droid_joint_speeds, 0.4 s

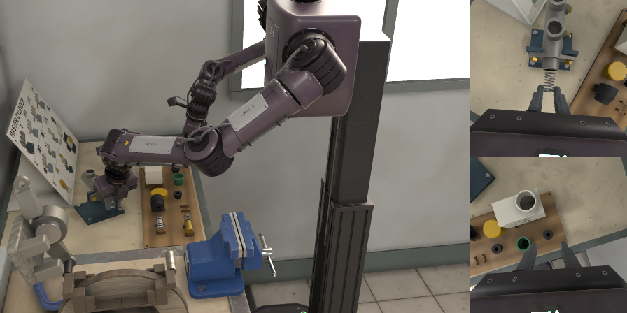R joints -32 52 -1 118 -43 -49 -90, 347 -326 904, 32 -6 -94, -19 -98 -1, 45. L joints 52 9 -70 54 -53 -24 49, 563 -42 889, 17 -33 -93, -89 -46 0, 20. Torso joints 893. Base. Camera 422 1439 1880, -12 -86 -49, -99 13 2

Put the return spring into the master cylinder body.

[0.00, 0.00, 0.00, 0.00, 0.00, 0.00, 0.00, 0.59, 0.07, -0.22, -0.01, -0.32, 0.03, 0.05, -0.08, 1.00, 0.000, 0.000, 0.000, 0.000]
